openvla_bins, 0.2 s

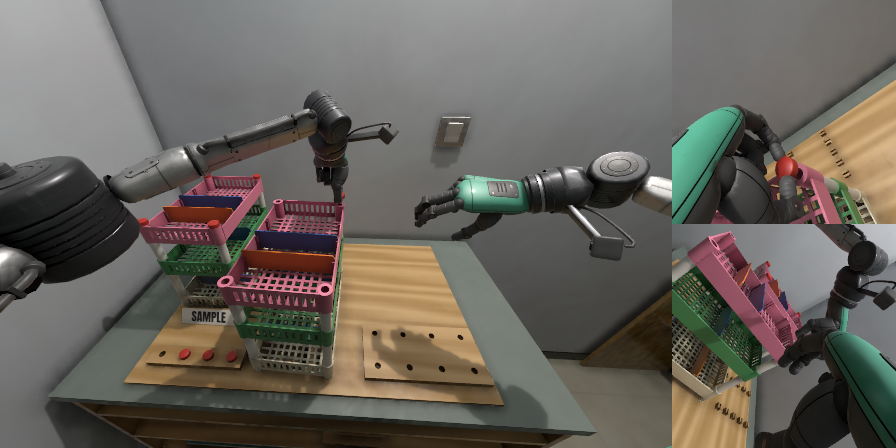R 200 6 432, -35 47 81, -91 -39 -16, 70, tips 15 4 124, 23 89 125, 6 89 125, -10 41 66, -21 39 59. L 6 -62 543, -1 83 55, -5 55 -83, 8, tips 18 -31 106, 18 -62 108, 7 -45 63, -10 -42 56, -22 -42 51. Base. Camera 1442, 0 -83 -56

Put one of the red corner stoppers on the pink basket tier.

128 128 128 128 128 128 186 128 128 128 128 128 128 128 128 128 128 128 128 128 128 128 128 128 128 128 128 128 0 128 128 128 128 128 128 128 128 128 128 128 128 128 128 128 128 128 128
